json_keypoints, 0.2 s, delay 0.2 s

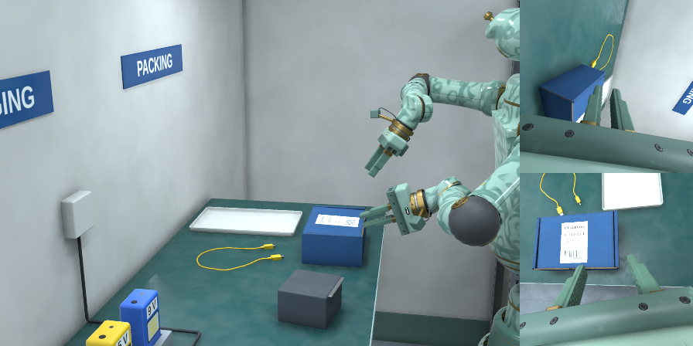R 466 -106 206, 56 12 -82, 20 -98 -1, 60. L 460 168 150, 92 -12 -37, 36 -5 93, 13. Base. Camera 379 1656 670, 22 -94 -26, -97 -22 -2
{"right": {"points": [398.4, -120.6, 303.8, 457.9, -66.7, 206.0, 473.8, -145.5, 205.3]}, "left": {"points": [349.6, 181.6, 194.3, 466.4, 166.8, 165.6, 454.2, 168.6, 134.6]}, "base": [0.0, 0.0, 0.000]}

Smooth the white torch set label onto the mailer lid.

{"right": {"points": [391.3, -134.3, 313.4, 450.6, -80.8, 215.2, 466.4, -159.6, 214.7]}, "left": {"points": [349.7, 181.5, 194.3, 466.5, 167.0, 165.5, 454.3, 168.7, 134.5]}, "base": [-0.1, 0.2, 0.000]}
